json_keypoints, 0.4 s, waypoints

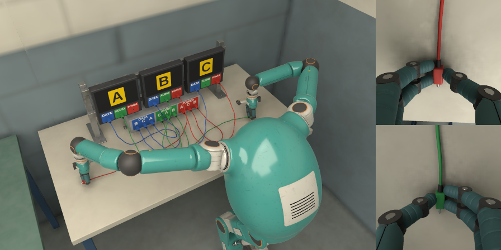R 383 -215 838, -3 -11 -99, 93 -35 1, 8, tips 0 -10 145, 12 15 146, -12 14 147. L 405 709 838, 3 10 -99, -100 3 -2, 10, tips 0 14 145, 12 -14 147, -12 -13 147. Base. Camera -629 710 2087, 63 -33 -70, -48 -88 -2
{"right": {"points": [386.6, -202.5, 957.1, 370.2, -210.3, 837.7, 396.2, -220.2, 838.0], "thumb": [0.0, -10.2, 145.2], "index": [11.5, 15.2, 146.3], "middle": [-11.5, 14.4, 146.7]}, "left": {"points": [402.0, 696.9, 957.3, 390.0, 709.6, 837.6, 420.1, 708.6, 838.3], "thumb": [0.0, 13.7, 145.3], "index": [11.5, -13.7, 146.6], "middle": [-11.5, -13.4, 146.8]}, "base": [0.0, 0.0, 0.000]}

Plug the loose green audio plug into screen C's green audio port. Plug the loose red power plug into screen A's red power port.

{"right": {"points": [386.4, -194.2, 985.0, 375.6, -205.8, 865.7, 395.3, -209.1, 865.9], "thumb": [0.0, 3.5, 138.9], "index": [11.5, 2.9, 142.3], "middle": [-11.5, 2.1, 142.4]}, "left": {"points": [401.8, 682.9, 992.1, 395.6, 696.6, 872.6, 415.3, 693.2, 872.9], "thumb": [0.0, -4.7, 136.8], "index": [11.5, 0.7, 140.2], "middle": [-11.5, 1.2, 140.5]}, "base": [0.4, 0.0, -0.001]}
